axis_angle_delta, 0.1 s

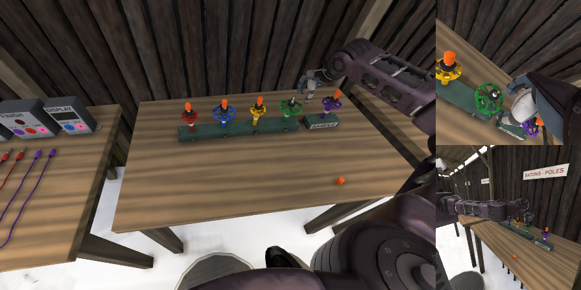R 506 -473 188, 0 -1 -100, 95 -31 0, 39, tips 12 13 104, 20 64 105, 5 65 105, -9 35 52, -19 33 46. Base. Camera 122 -28 561, 58 -20 -79, -33 -95 0

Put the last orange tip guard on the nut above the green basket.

position: -4.9 -0.7 -1.8; rotation: 0.82 0.05 0.57 0.4; gripper: 3.9; thumb: 0.0 0.0 0.0; index: 0.0 0.1 0.0; middle: 0.0 0.1 0.0; ring: 0.0 0.0 0.2; little: 0.1 0.0 0.4
base: 0.0 0.0 0.0
